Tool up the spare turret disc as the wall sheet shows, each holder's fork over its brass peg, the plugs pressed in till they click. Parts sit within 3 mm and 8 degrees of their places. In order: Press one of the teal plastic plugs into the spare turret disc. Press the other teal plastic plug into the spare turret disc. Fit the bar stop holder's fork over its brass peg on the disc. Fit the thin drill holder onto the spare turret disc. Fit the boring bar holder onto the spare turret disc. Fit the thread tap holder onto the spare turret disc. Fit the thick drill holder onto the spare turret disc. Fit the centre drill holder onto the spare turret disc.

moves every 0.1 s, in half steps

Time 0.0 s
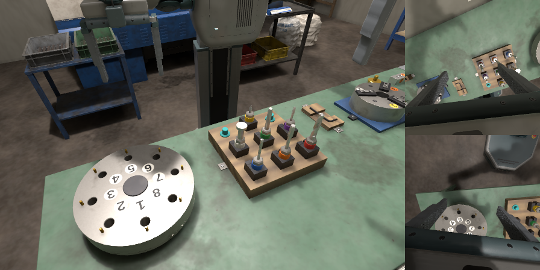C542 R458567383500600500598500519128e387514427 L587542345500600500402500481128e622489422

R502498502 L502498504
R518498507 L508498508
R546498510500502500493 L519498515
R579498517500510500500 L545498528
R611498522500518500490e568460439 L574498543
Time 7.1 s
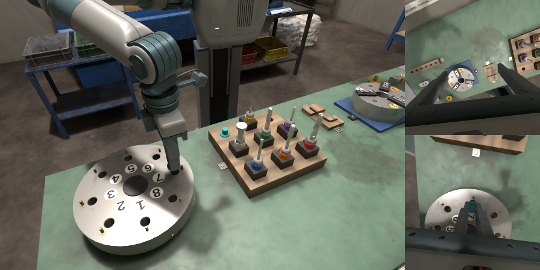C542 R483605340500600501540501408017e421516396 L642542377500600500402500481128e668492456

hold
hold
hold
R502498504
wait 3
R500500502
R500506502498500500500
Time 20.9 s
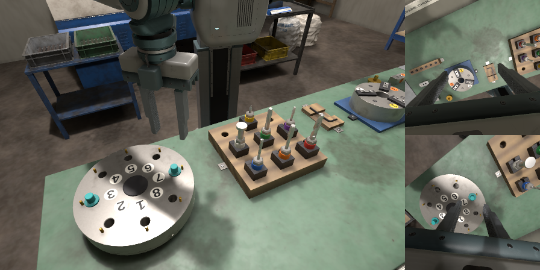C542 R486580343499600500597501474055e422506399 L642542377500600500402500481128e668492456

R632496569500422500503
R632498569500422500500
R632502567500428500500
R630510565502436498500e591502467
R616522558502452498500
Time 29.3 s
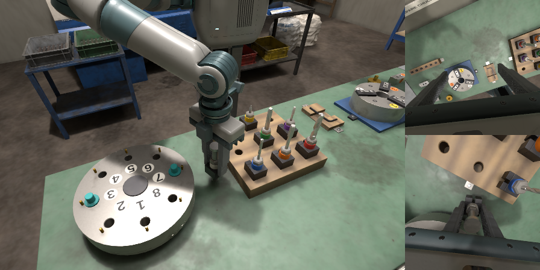C542 R509616346500600500567500426040e440519388 L642542377500600500402500481128e668492456

R500498502500500500490
R500486502500500500490
R500464502500500500490
R498434500498502500500
R496408498498504500500e498452512
R486392491500518500500
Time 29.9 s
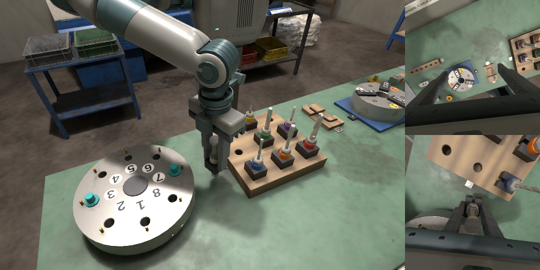C542 R509608346500600500567500426040e439515389 L642542377500600500402500481128e668492457

R473384477500542500500
R457392460500568500500
R446406448500586502500
R436422440500598500500e500468510
R430436433500602500500e504476506
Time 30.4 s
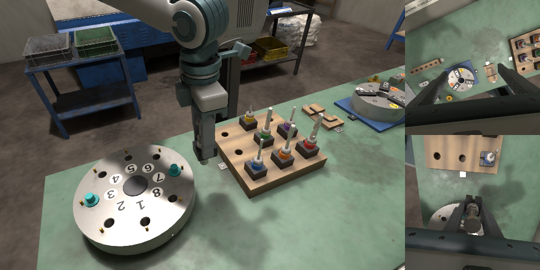C542 R500588338500600501527501404040e437505392 L642542377500600500402500481128e668492457

R427448427498604500500e508482502
R425460425498604502500
R423470423498604502500
R421480421500604502500
R421498423500604500500
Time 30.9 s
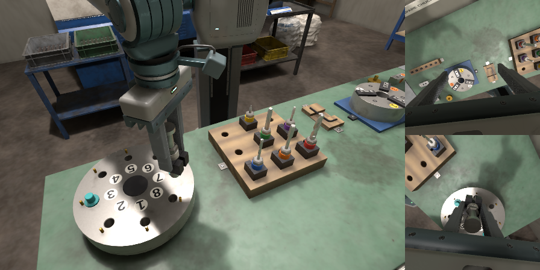C542 R485581322500600501454501411040e438504392 L642542377500600500402500481128e668492457

R421518425498604500500
R428542433498594502500
R440564446498578502500e525570473
R459572462498554502500e521570475
R477566479498530500500e513558482
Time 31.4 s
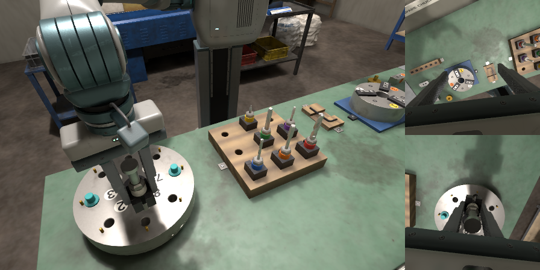C542 R471590309500600501411501454040e442514388 L642542377500600500402500481128e668492457

R488544494498514500500e511538486
R496522500e510522492
Re512510494
hold
hold
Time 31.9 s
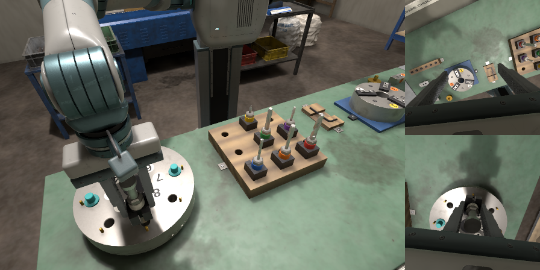C542 R470597307500600500408500460040e442517387 L642542377500600500402500481128e668492457

hold
hold
hold
R500494506
R502492506
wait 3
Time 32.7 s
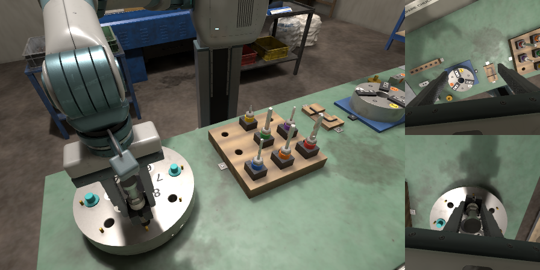C542 R470596307500600500408500460040e441517387 L642542377500600500402500481128e668492457

R500504504
R500516506
R500526506
R500532504
R500534504
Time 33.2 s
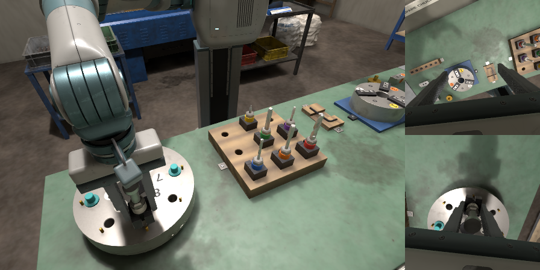C542 R470601307500600500408500460040e441519387 L642542377500600500402500481128e668492457

R500536506
R500530504
R500524504500500500500
R500514504
R500506504
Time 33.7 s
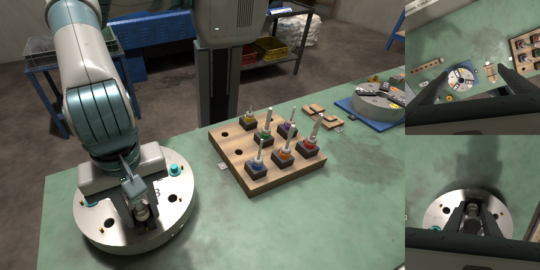C542 R470607307500600500408500460040e441522387 L642542377500600500402500481128e668492457

hold
hold
R500502504500500500520
hold
R500500504
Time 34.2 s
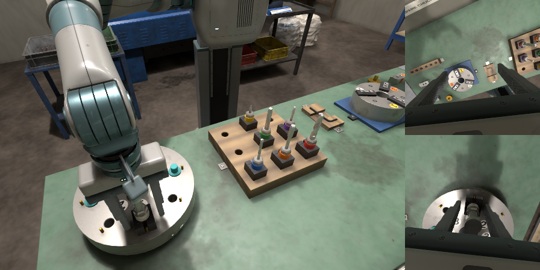C542 R470608308500600500408500460060e441523386 L642542377500600500402500481128e668492457

hold
R500482504
R498456502
R498420502
R498388504
R500374504
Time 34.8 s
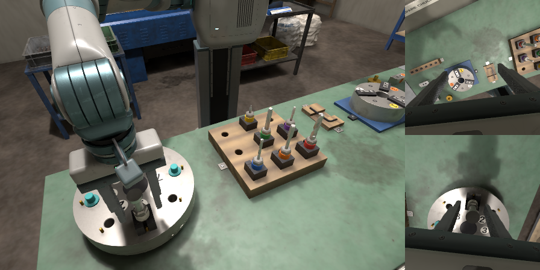C542 R470598307500600500408500460060e441518387 L642542377500600500402500481128e668492457

R502376506
R518396513
R541418526
R570442543e522454509
R596460558
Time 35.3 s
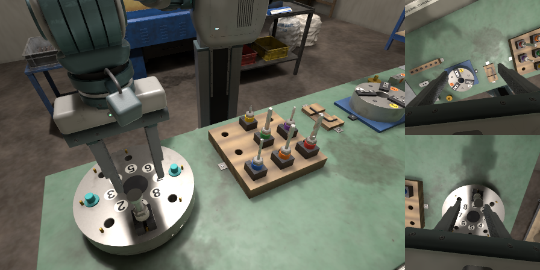C542 R476578310500600500408500460060e443507390 L642542377500600500402500481128e668492456

R614474568
R623486575
R625494575
R625496575
R627498575
